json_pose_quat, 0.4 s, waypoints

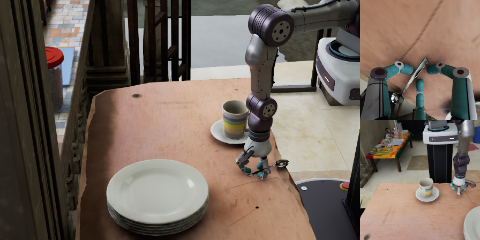R 332 132 -2, 0 0 -100, 41 -91 0, 28, tips 0 -21 110, 18 10 110, -18 10 110. Camera 631 1501 1056, -5 -84 -54, -100 6 0
{"arm": {"position": [0.332, 0.132, -0.002], "rotation": [0.001, 0.978, 0.210, 0.000], "gripper": 0.028, "thumb": [0.000, -0.021, 0.110], "index": [0.018, 0.010, 0.110], "middle": [-0.018, 0.010, 0.110]}}

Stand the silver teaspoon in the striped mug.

{"arm": {"position": [0.332, 0.132, -0.004], "rotation": [0.002, 0.977, 0.212, -0.001], "gripper": 0.019, "thumb": [0.000, -0.016, 0.111], "index": [0.015, 0.008, 0.111], "middle": [-0.015, 0.008, 0.111]}}
